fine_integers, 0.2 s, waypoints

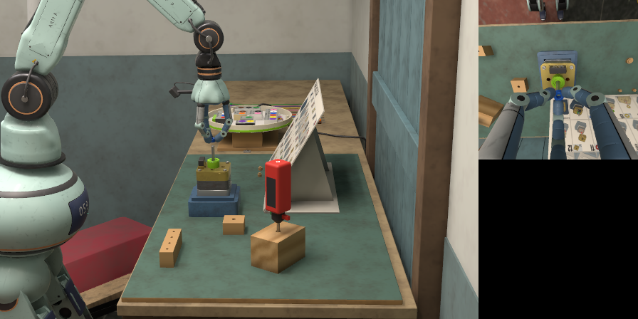R 419 56 205, 0 0 -100, 53 85 0, 12, tips 0 -13 146, 13 7 146, -12 7 146. Base. Camera 611 -1722 693, -7 95 -29, 100 6 -2
41911,5649,20520,-8632,-30173,-55,1200,0,-1331,14628,1303,715,14648,-1186,713,14617,0,0,0

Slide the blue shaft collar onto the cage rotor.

42032,5514,20319,-8632,-30174,-55,0,0,-605,14319,459,138,14219,-300,139,14160,1,26,0
